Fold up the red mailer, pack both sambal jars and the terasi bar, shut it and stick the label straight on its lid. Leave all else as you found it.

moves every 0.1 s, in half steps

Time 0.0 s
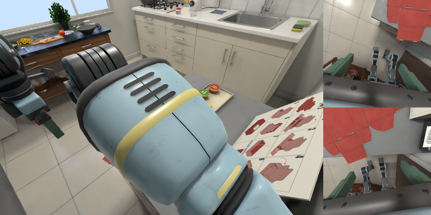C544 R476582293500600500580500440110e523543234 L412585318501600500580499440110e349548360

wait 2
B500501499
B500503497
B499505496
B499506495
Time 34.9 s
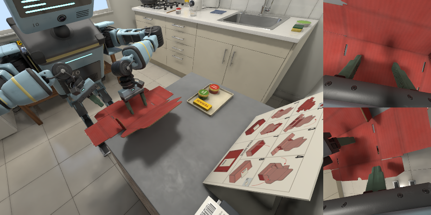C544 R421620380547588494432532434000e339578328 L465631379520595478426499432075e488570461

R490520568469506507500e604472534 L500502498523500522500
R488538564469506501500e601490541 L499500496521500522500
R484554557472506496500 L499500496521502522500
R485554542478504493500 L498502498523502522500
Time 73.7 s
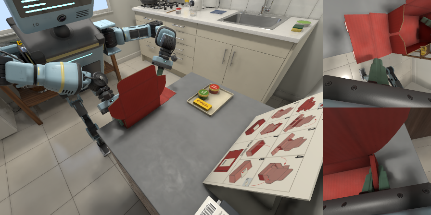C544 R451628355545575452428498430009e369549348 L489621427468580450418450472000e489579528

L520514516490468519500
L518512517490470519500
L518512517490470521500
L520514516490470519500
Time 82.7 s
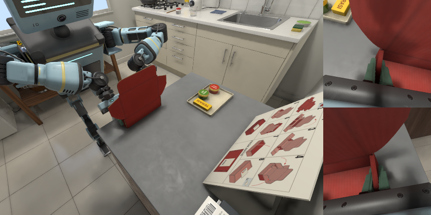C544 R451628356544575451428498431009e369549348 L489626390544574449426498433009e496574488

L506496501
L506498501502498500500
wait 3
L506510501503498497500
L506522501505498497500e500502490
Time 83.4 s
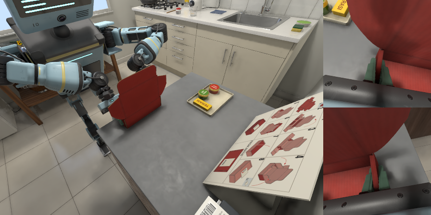C544 R451628356544575451428498431009e369549348 L489626390545574450426500433009e496574487

L506532499507498494500e498502482
L506540499507498494500
L506538501
L504530501
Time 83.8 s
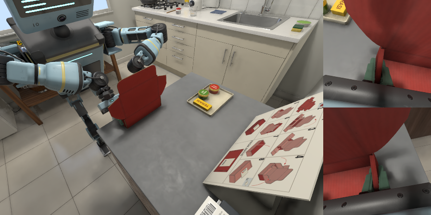C544 R451628356544575451428498431009e369549348 L489628390546573450425501433010e495574486

hold
hold
R498514498 L502514500505496497490
R503502497 L503504497
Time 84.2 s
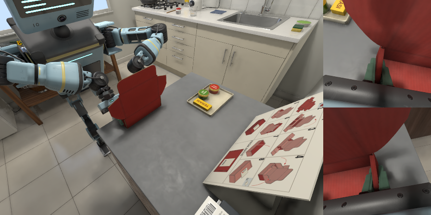C544 R451628356544575451428498431009e369549348 L489628390546574451426502433010e495574486

R515500484 L513500485
R528500471 L527500472
R532500466e517506511 L533502466
R533500466e519506512 L533502466
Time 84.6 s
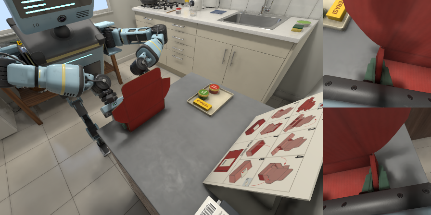C544 R456628350544576452428498431009e370551348 L494628384546574451426502433009e495575483

R533500466e519508512 L533500466
R531500464e519512510 L533500466
R531500464 L532502466
R530500467 L530500469
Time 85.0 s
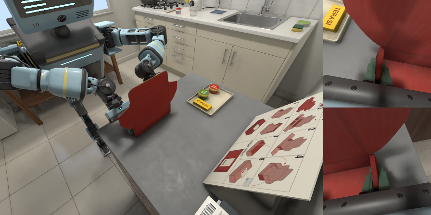C544 R464628342544576452428498430009e372554349 L501628376546574451426502433009e494575478

R518500480495502503500 L520500481
hold
hold
hold
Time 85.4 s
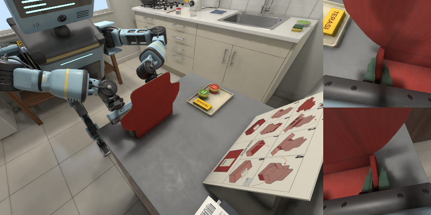C544 R465628340544576452428498430009e373555349 L503628374546574451426502433009e494575476

R502498498490500508521 L507500503510496492521e493484479
R503496497485500514500 L511498506515496486500
R503506497 L509506504512496489500
R500518498 L505518503
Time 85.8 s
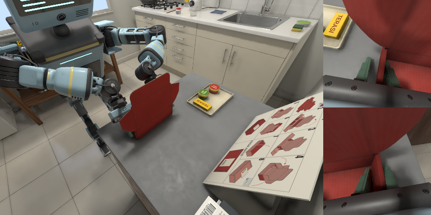C544 R466628340540575447429489431030e376555352 L504628375552574456427511432031e493573473

R500522498498500502500 L502524502
R500528498 L502528502
R500526498 L502528502
hold
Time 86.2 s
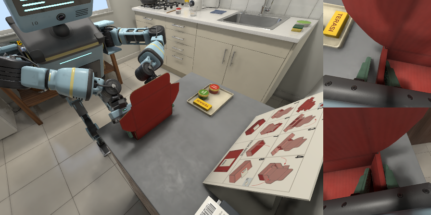C544 R466629340539575447429488431031e377556352 L504629375551575457428511432030e493574473

hold
hold
R497478503 L502504502499500496540
R491434506 L501484504499500496540
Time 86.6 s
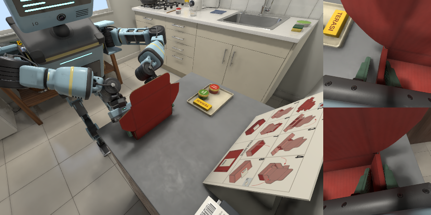C544 R465626341538576447429488431030e376555352 L504629375551576459427511432040e493574473

R483402506497494497500e459436493 L499464504497500495540
R467406507500488500500 L495450505495500495527
R451430501503478503500e425466459 L495450505
R438456495503468505500e410486444 L495454505500500500500
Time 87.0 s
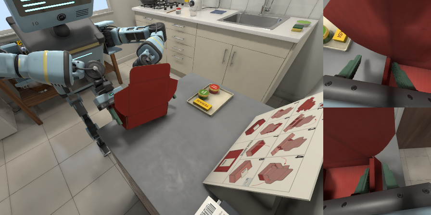C544 R457609342544577453439488422032e365544347 L503619376552574456427511432076e493570475

R432472488504464507500 L498456509
R429472485504466507500e403500452 L509462525502496502500
R431472483504466509500e403516452 L523472540506492501500
R431472474502466510500 L536484553510488498500
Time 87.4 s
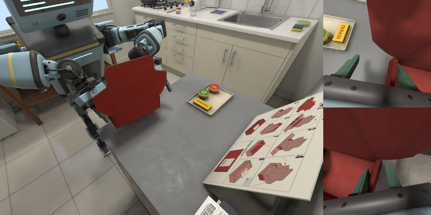C544 R446603343552580470463489408038e348545338 L496608378545575452423505436085e493565478

R431472466503466512500 L553492566511484495500
R502500500500502500500 L502502500500500500500e499500496
R514512499
hold
